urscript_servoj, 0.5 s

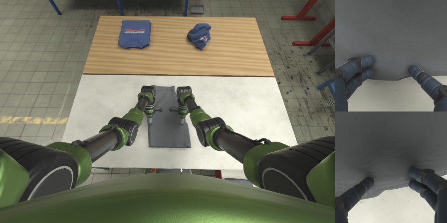R joints -15 23 43 11 -104 16, 475 -94 831, 0 0 -100, 100 -2 0, 55, tips 0 -37 145, 12 36 146, -12 36 146. L joints -13 23 43 8 -105 12, 478 114 830, 0 1 -100, -100 2 0, 56, tips 0 37 146, 12 -36 147, -12 -36 147. Torso joints 818. Base. Head 0 66. Camera 95 0 1800, 40 0 -91, 0 -100 0
servoj([-0.2650, 0.4038, 0.7463, 0.1887, -1.8198, 0.2715]) # right
rq_move(143) # right
set_thumb([0.000, -0.037, 0.145]) # right
set_index([0.012, 0.036, 0.146]) # right
set_middle([-0.012, 0.036, 0.146]) # right
servoj([-0.2313, 0.4031, 0.7448, 0.1341, -1.8312, 0.2008]) # left
rq_move(143) # left
set_thumb([0.000, 0.037, 0.146]) # left
set_index([0.012, -0.036, 0.147]) # left
set_middle([-0.012, -0.036, 0.147]) # left
set_torso([0.818])
set_base([0.000, 0.000, 0.0000])
set_head([0.0007, 1.1514])

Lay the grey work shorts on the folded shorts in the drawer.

servoj([-0.2654, 0.4159, 0.7108, 0.1880, -1.7970, 0.2676]) # right
rq_move(142) # right
set_thumb([0.000, -0.038, 0.145]) # right
servoj([-0.2314, 0.4141, 0.7146, 0.1336, -1.8124, 0.1983]) # left
rq_move(142) # left
set_head([0.0035, 1.1506])
